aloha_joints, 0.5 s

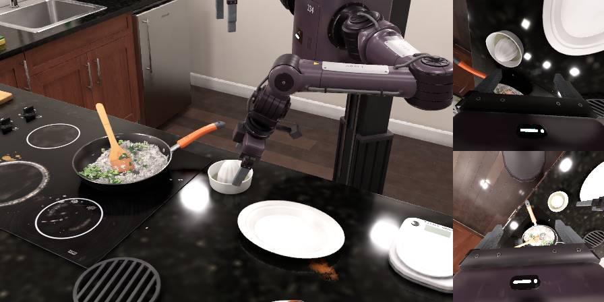R joints 148 9 -103 95 -84 56 172, 376 17 396, 0 0 -100, 0 100 0, 110. L joints 69 91 -70 121 -66 10 104, 421 314 133, 24 -35 -91, 34 90 -26, 110. Torso joints 811. Camera 740 1345 807, -23 -83 -51, -96 26 0
[1.200, 1.581, -1.214, 2.108, -1.159, 0.179, 1.818, 1.00, 2.578, 0.157, -1.797, 1.652, -1.463, 0.982, 3.002, 1.00, 0.811]

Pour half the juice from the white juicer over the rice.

[1.476, 1.444, -1.489, 2.165, -1.123, 0.065, 1.833, 1.00, 2.578, 0.156, -1.796, 1.653, -1.461, 0.982, 3.005, 1.00, 0.812]
